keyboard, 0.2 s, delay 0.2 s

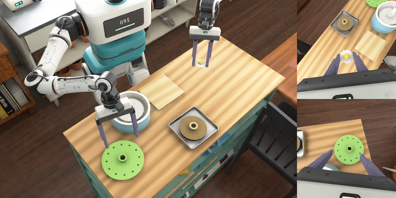R -105 974 527, 16 92 -37, -92 0 -38, 115. L 241 921 890, -4 91 -42, -99 0 10, 50. Base. Camera 1078, 0 80 60, 100 0 0

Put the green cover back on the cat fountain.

R> a1 f6 s4 e1 L> x10
